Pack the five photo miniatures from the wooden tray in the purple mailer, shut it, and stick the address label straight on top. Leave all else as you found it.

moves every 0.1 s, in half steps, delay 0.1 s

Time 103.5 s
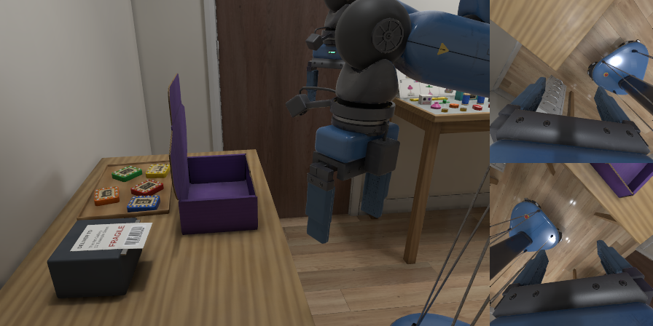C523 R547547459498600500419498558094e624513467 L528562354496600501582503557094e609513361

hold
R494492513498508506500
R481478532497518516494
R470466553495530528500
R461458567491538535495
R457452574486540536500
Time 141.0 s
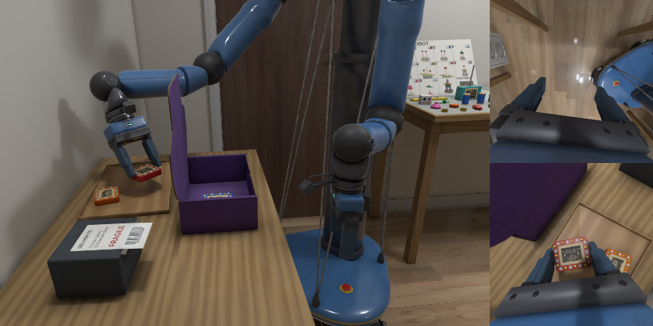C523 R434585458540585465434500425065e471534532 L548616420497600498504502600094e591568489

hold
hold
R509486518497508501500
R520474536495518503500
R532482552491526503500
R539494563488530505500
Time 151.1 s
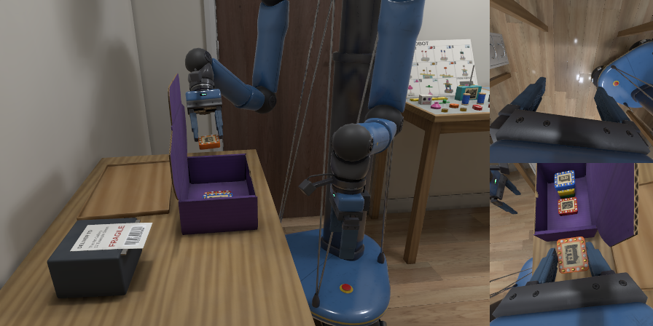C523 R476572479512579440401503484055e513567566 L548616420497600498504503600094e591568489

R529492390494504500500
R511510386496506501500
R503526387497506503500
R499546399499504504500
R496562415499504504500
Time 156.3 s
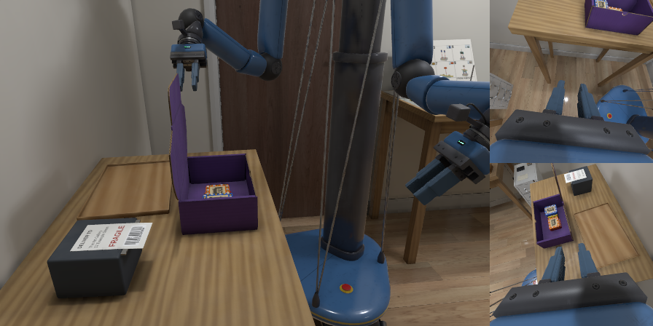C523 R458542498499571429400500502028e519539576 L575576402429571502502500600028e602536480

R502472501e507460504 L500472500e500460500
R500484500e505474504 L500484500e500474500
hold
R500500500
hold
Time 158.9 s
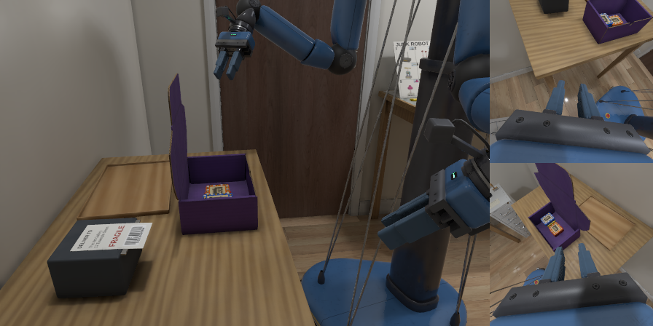C523 R485536497465571438413500549028e578531535 L542570358439571535550500587028e602529410

B500553450
B500550452
B501548455
B501545458
B500542461
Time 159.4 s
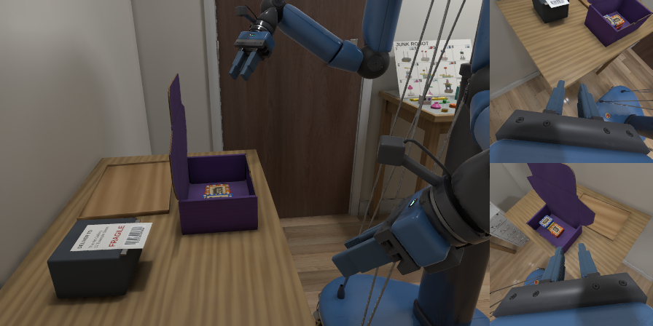C523 R494536494455571445423500563028e590531518 L526570347445571545564500577028e596529391

B499538464
B500533468
B500528473
B500524477
B499519482
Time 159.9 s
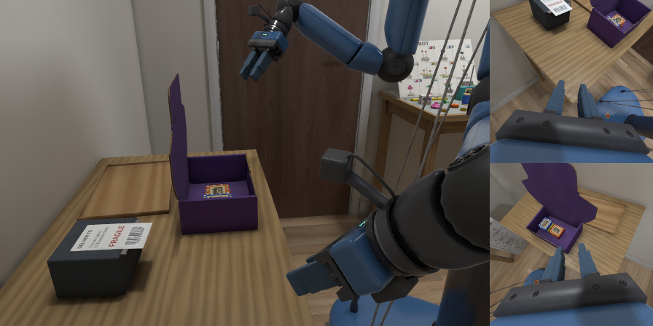C523 R500536490448571452432500574028e600531499 L511571340452571552574500567028e586529373

B499514487
B500509492
hold
hold
hold
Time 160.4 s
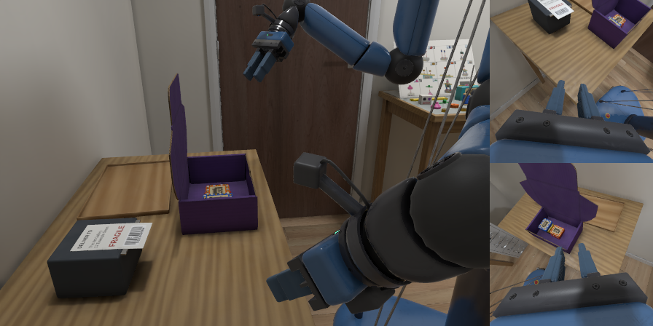C523 R502536489446571454435500576028e601531495 L507571338454571554576500565028e584529369

hold
hold
hold
R491502495515482507500 L489494513488518511500
R480504496529460516500 L479488531474540521500
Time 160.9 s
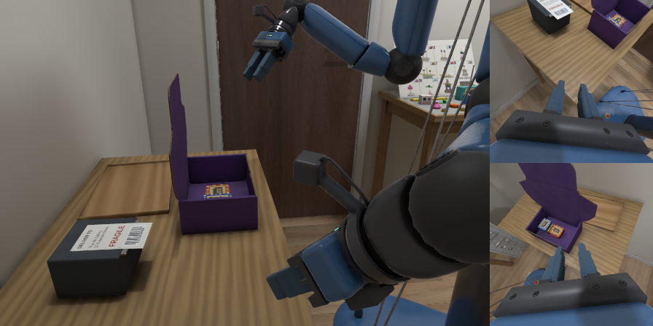C523 R502536489446571454435500576028e601531495 L507570339454571554576500565028e584529369

R472506495537446522500 L471484543467554529500
R468508494540436526500 L468480548464564535500
R467508491542432526500 L465480550461568536500
R467506491541430528500 L465480550463570536500
R467506491541428528500 L467478550465570537500
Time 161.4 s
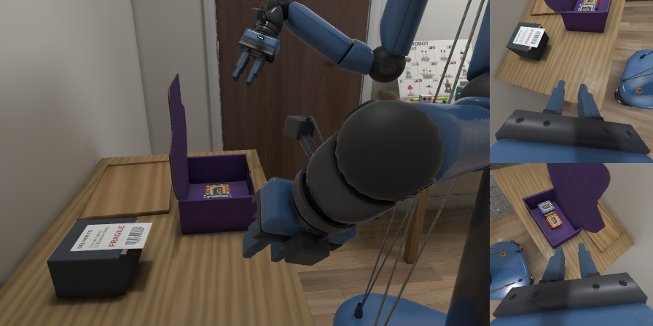C523 R494538487455576453411464528028e590530498 L499566350462576552592537512028e581529372

R469506492540428527500 L467478550465572537500
R469506492536426526500 L464480552467574536500
R466506493533426527500 L464480552470574534500
R466506493531424527500 L467478550473574533500
R467506491531424527500 L467478550473576533500
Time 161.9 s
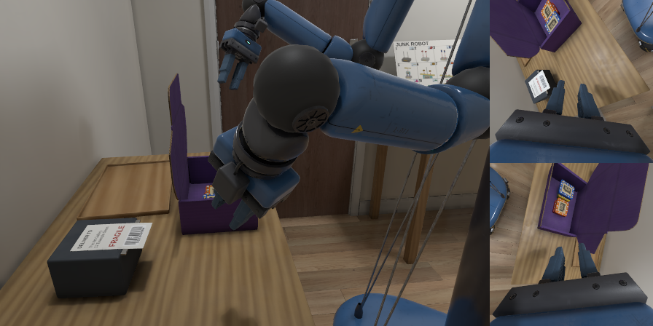C523 R484540485468583454437445445028e573525499 L488560365472582549551556435028e573527374

R469506492529422528500 L465478550474576534500
R469506492525422527500 L467478550477576532500
R469504492523422526500 L468476548479578531500
R468504494522422528500 L466474548479578531500
R468502496521420528500 L466470546482578530500
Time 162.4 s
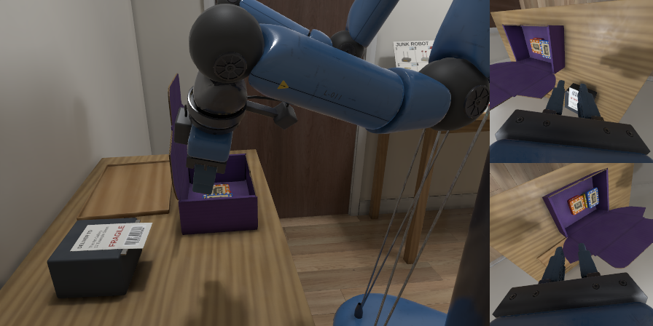C523 R476542482479587455500454411028e562520499 L479554378481586547482544412028e564524375

R466498495517418526500 L466468546482580530500
R468496496515420526500 L466466546484580529500
R469494498513420525500 L467466544487580527500
R469494498511418525500 L467470544489580528500
R467494498510418526500 L468480547490576526500
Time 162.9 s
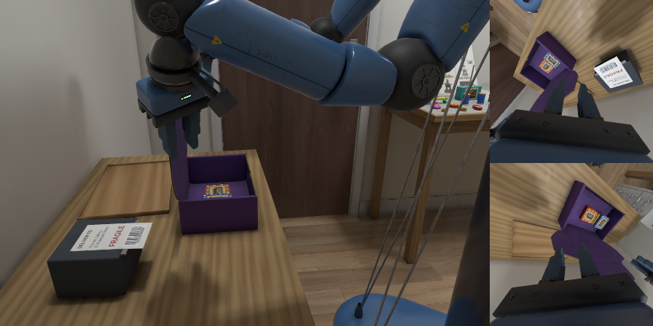C523 R466541481492590457578479442028e546508499 L469545392492590543412514455028e547516379

R468498496507420525500 L476498541494558519500
R471504493505424523500 L485514533496536511500
R479516487503442518500 L494512517498518506500
R488526486501462511500
R497518491500482506500 L501500498
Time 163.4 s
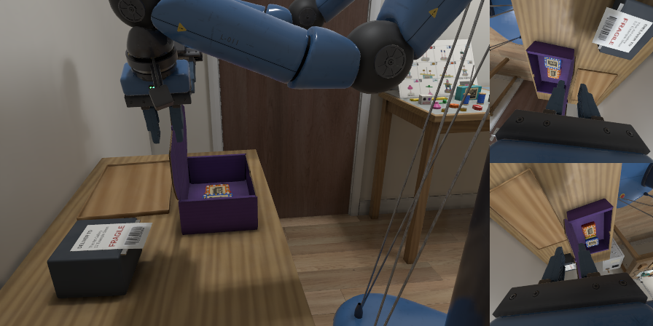C523 R458543479502591459600497499028e537499498 L464545400498592540400501492028e542513382

hold
L502498501
hold
hold
R500500500 L500500500
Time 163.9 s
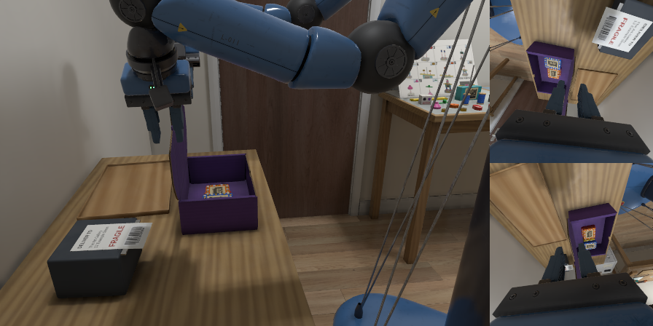C523 R458545478503591459600500508028e536498498 L464545400497591540400500492028e542513382

R501510496 L501510504
R503528490502502501500 L502526513499498502500
R502538486502502501497 L502536520
R501536484 L500538519
R502526488 L500528513500500500472
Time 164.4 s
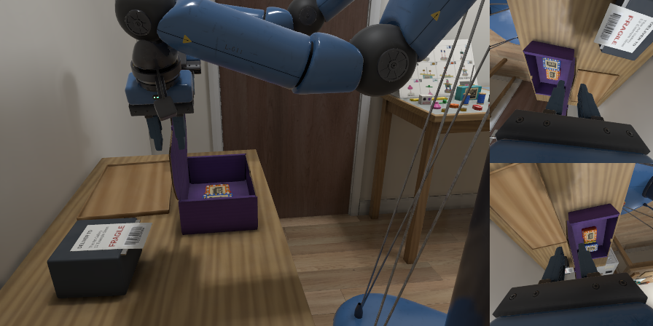C523 R458551476502592460600500507028e537499497 L464550403496591540400500491028e544514383

R502512494500500500472 L500512506
hold
R500500500
hold
hold
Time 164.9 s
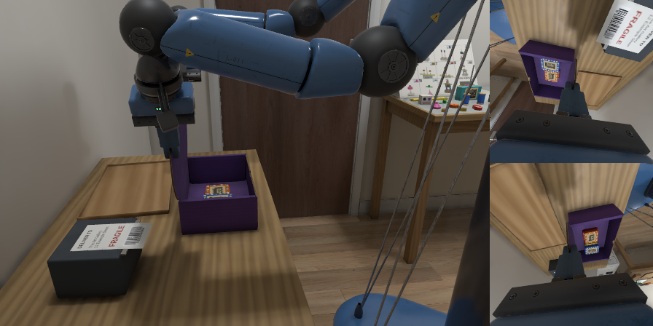C523 R458554474503592460600500507002e537500496 L464554405496592540400500492002e545514384

hold
hold
R504498501500512500500 L504498499500488500500
R510498501500534500500 L508498501502466501500
R515498499500554500500 L516498503500446500500
R520500496500568500500 L521498507500432500500
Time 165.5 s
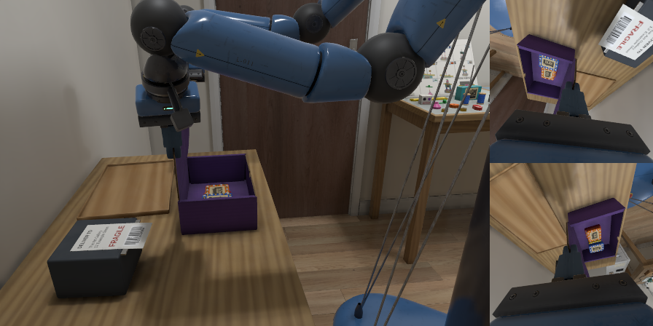C523 R459554474495592460599500489002e541504496 L465554405489591539403500474002e548517384

R521500492500576500500 L520500509500424500500
R520500490500578500500 L517498512500422500500
R517500487500578500500 L516498516501422498500
R513500485500578500500 L513500517501422498500
R512502483500576500500 L511502518502424501500
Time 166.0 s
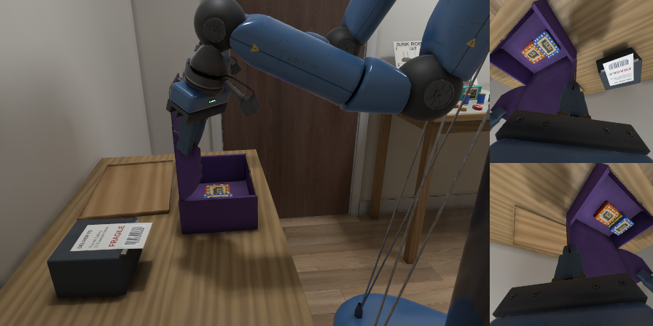C523 R465554472469591473567501425002e559518492 L470554408466591522445500416002e564525388

R512502481499576504500 L510502520501426503500
R518504483496572511500 L515502519503428511500
R526508483493564521500 L523506520504434520500
R533514488490552530500 L532512517505446531500
R538520491489538541500 L540520513506462540500
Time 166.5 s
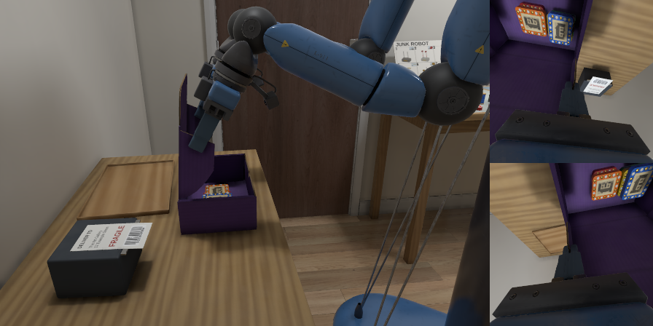C523 R470555467448585497505500400002e573525487 L474555413448585495510500401002e575528393

R543526497491522548500 L541526509504478547500
R544532501494510551500 L543532503501490549500
R539534504497504549500 L540534500499498548500
R532538504497502547500 L534538500497498547500
R526538504499500544500 L527538500497498543500
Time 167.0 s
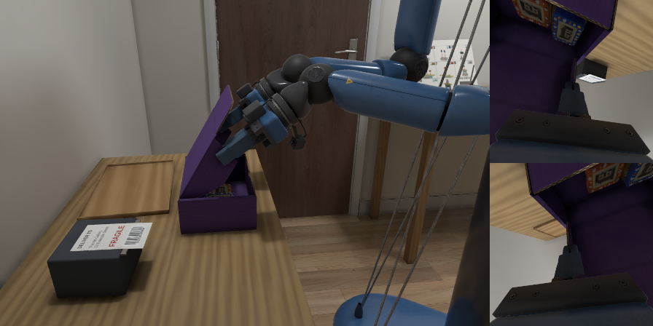C523 R482564467413549501493490401002e608531494 L485564415414548486522510403002e604531382

R518532502498500533500 L521534499498500533500
R512526502498502525500 L515528499498500525500
R510522501500502521500 L511524499500500521500
R508518501500500519500 L509520499500500519500
R508518502498500518500 L509520499500498519500
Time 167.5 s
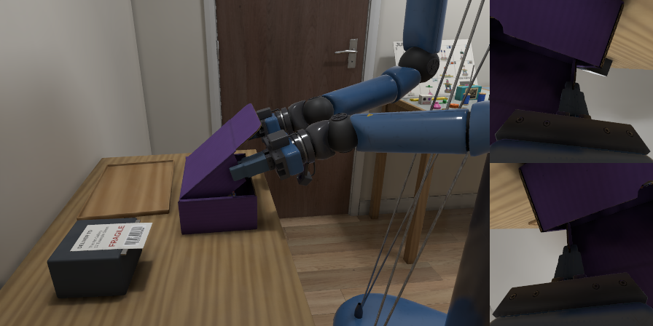C523 R486571468403524500497487401002e613531497 L489571416404524486518513402002e607531379

R506520502498502518500 L508520501500498519500
R504516499499502516500 L506518500501500517500
R503508499499500508500 L503512499
L501504498499500502500
R498500499
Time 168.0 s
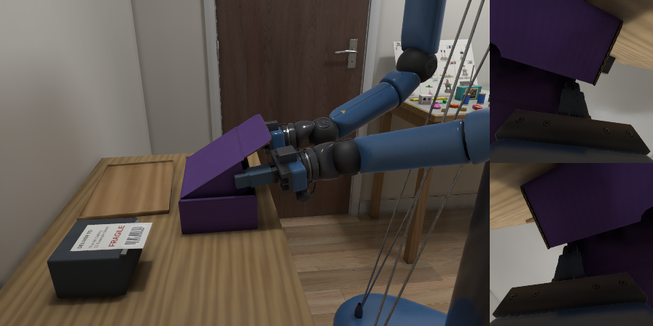C523 R487574468401512500498485401002e611531496 L491574416402513486516515402002e605531380

hold
R498500499500500500524 L500502500500500500524
hold
R498498499501500498500
hold
R500500500
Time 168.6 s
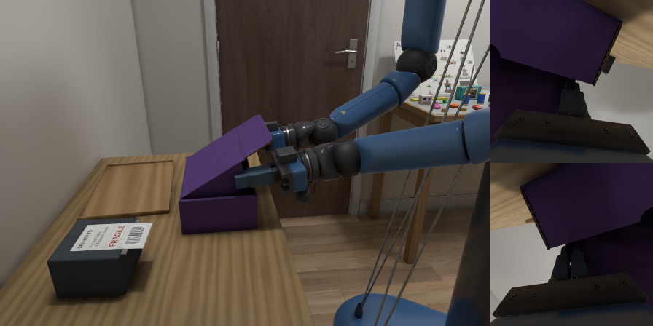C523 R487574467401512499499485401016e611531496 L491574416402512486516515402003e605531381

hold
R504498501 L503498497
R522488503 L520490496
R537476503501500498500 L536484493497500497500
R537462497502502494500 L534480486489506488500
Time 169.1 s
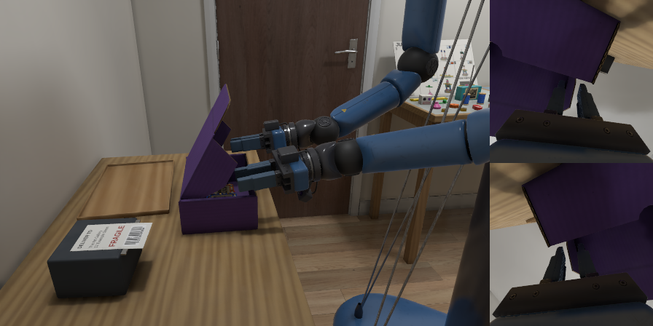C523 R489573468401513500498485401026e613531497 L493573416402513486516515402026e607531379

R530448486501504490500 L526480479479512481500
R524444476500504487510 L520482477476514477496
R526450460500504481500 L514494482473518472500
R530456445501504477500 L511506487470522469500
R525462441502500475518 L506510489473522472500
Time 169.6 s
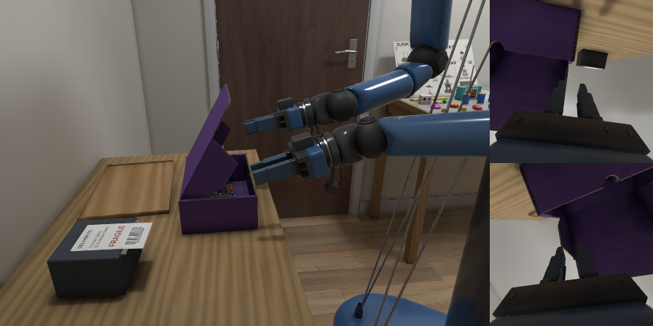C523 R498560463403524503494486401026e620530503 L500569411405529493506494400026e619528372

R512464451502496475500 L497508491478520478500
R503466459502496475507 L491506489481520481496
R500464462501496477500 L489506488483520480500
R495464463502492480518 L484506484485520481495
R488460467504490482500 L474504483485520482500
